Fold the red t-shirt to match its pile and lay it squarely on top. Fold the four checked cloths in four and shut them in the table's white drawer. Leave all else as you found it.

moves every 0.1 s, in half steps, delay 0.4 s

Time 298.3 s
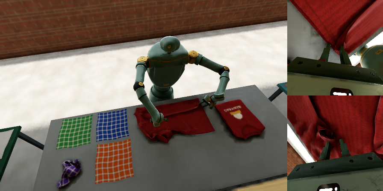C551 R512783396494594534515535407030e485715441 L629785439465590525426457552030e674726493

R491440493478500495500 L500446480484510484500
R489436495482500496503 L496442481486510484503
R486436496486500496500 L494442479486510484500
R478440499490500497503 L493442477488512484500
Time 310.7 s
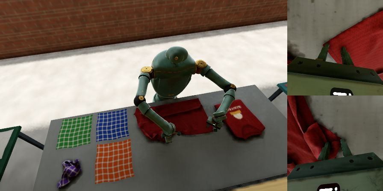C551 R535787357500600500516500401035e484714405 L631788381500600500418500557039e671729443

R500506502500500500494 L500504500500500500493
hold
R500504500
L500504500
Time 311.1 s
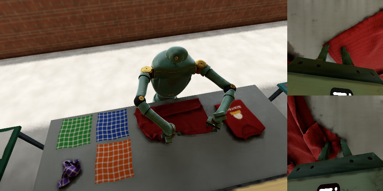C551 R535788357500600500516500401035e484714405 L631789381500600500418500557037e671730443

R500504500500500500496 L500506502500500500496
L500504502
R500504498498500500495 L500504500500500498495
hold
R498506500500500500496 L500504500500500500494
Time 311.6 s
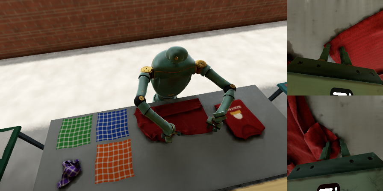C551 R535788358500600501516501401026e485714405 L631789381500600500418500557028e671730443

R498504500
R498504500500500500495 L502504500500500500496
hold
R500504498498502500497 L502506500500500500495
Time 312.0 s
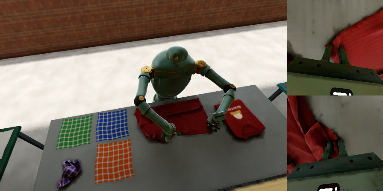C551 R535788358500600500516500401017e485714405 L631789381501600500418501557018e671730443

hold
R500506500500500500497 L500504500500500500497
hold
R498504500
